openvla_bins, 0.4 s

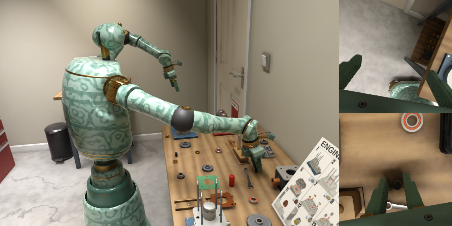R 382 233 1157, 33 85 40, 21 35 -91, 26. L 37 -170 1755, 32 86 40, 23 34 -91, 110. Base. Camera 691, -6 -93 -37

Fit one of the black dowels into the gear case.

128 129 128 128 128 128 0 128 128 128 128 128 128 255 128 128 128
